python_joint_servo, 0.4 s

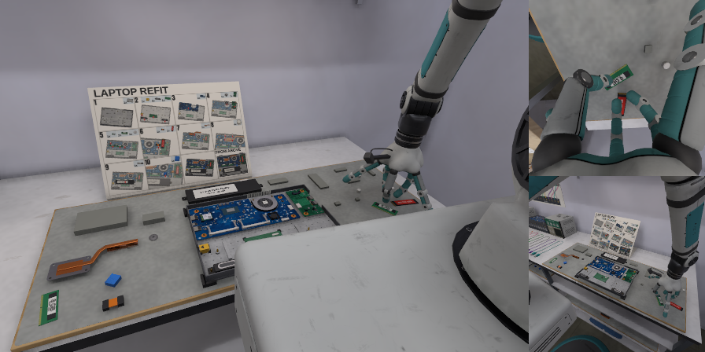R joints 32 51 98 1 32 22, 521 -287 62, 0 1 -100, 58 -81 -1, 32, tips 0 -24 147, 112 -36 129, 14 20 147, -14 19 147, -108 -35 133. Torso joints 778. Base. Camera -2 248 501, 81 -27 -52, -29 -96 5
arm.servo_j([0.561, 0.886, 1.705, 0.015, 0.553, 0.377])
arm.gripper.move(0.032)
arm.move_thumb(0.000, -0.024, 0.147)
arm.move_index(0.112, -0.036, 0.129)
arm.move_middle(0.014, 0.020, 0.147)
arm.move_ring(-0.014, 0.019, 0.147)
arm.move_little(-0.108, -0.035, 0.133)
torso.move(0.778)
base.move(0.000, 0.000, 0.000)

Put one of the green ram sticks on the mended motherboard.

arm.servo_j([0.561, 0.891, 1.704, 0.010, 0.546, 0.380])
arm.move_index(0.112, -0.036, 0.130)
arm.move_little(-0.112, -0.036, 0.129)
